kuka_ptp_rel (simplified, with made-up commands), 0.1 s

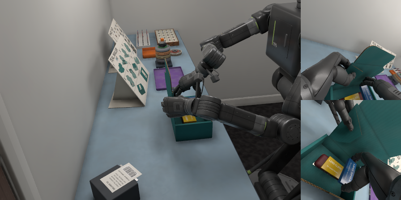R joints 68 0 -76 87 27 -104 68, 478 67 1011, 0 -21 -98, 100 2 0, 85, tips 16 -2 124, 24 97 125, 6 98 125, -10 43 56, -22 41 51. L joints 30 22 1 88 75 -69 29, 558 177 1080, -1 -93 -36, -100 0 3, 1, tips 17 -36 122, 20 -52 125, 5 -52 123, -12 -53 119, -28 -54 108. Torso joints 388. Base. Camera 636 1141 1617, 1 -88 -48, -100 4 -8

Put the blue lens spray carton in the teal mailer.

R: PTP_REL {A1 0.89, A2 -1.07, A3 -2.56, A4 -2.07, A5 1.36, A6 1.96, A7 1.82}
R: GRIP(70.0)
L: PTP_REL {A1 0.03, A2 0.00, A3 -0.03, A4 0.05, A5 -0.04, A6 -0.01, A7 0.08}
L: GRIP(0.0)
L: SET_ring({ring_x -0.2, ring_y 0.9, ring_z -0.9})
